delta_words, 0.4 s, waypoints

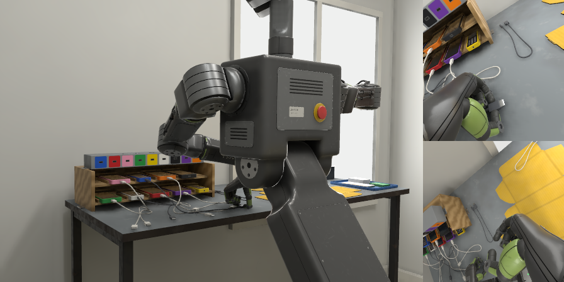R 254 38 1674, -72 42 -56, -5 77 64, 8, tips 17 31 107, 18 64 108, 7 43 74, -10 40 66, -22 39 59. L 107 308 1440, 9 99 10, 69 1 -72, 8, tips 17 -27 105, 19 -56 108, 6 -43 75, -10 -40 67, -21 -39 60. Base. Camera 303, 0 5 100, 100 -1 0

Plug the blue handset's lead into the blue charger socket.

R right 0 open 1t500499500i500500500m500500500r500500500l500500500 L right 1 down 3 near 1 tipaway 0 close 8t501490498i502508496m500500497r500500497l500500497 B500500500
